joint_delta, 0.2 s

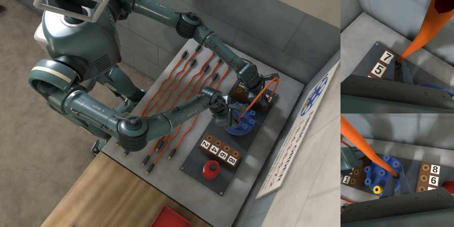R joints 98 16 -109 75 72 -53 58, 648 -38 121, 56 12 -82, 20 -98 0, 14. L joints 77 5 -75 35 48 -59 42, 748 128 69, 58 7 -81, 11 -99 0, 14. Torso joints 327. Base. Camera 533 -550 1139, -12 41 -90, 94 34 3

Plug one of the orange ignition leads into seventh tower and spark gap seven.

R501500500501499500501486 L501502500504499498502486 B500500500
